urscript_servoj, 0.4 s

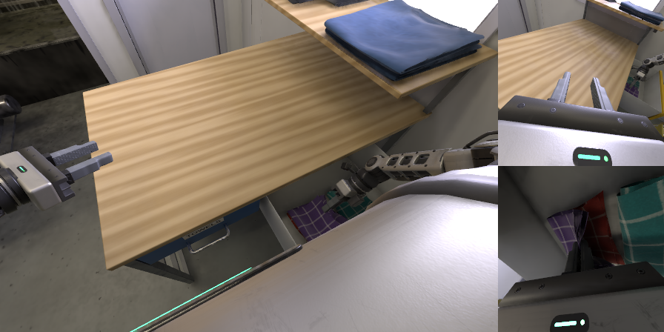R joints 9 60 -63 58 135 -52 -37, 225 -384 665, -2 62 -79, -19 -78 -60, 3. L joints 98 62 -133 113 -130 -15 25, 457 135 1005, 46 -81 -35, -87 -50 0, 39. Torso joints 483. Base. Head -26 57. Camera 103 -30 1342, 49 -23 -84, -43 -90 0
servoj([0.1538, 1.0488, -1.1071, 1.0200, 2.3480, -0.9060, -0.6454]) # right
rq_move(248) # right
servoj([1.7137, 1.0870, -2.3234, 1.9680, -2.2627, -0.2697, 0.4281]) # left
rq_move(165) # left
set_torso([0.483])
set_base([0.000, 0.000, 0.0000])
set_head([-0.4488, 0.9990])

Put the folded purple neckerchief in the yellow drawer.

servoj([0.1530, 1.0211, -1.0952, 0.9582, 2.3591, -0.9405, -0.6896]) # right
rq_move(255) # right
set_base([0.000, 0.000, 0.0001])
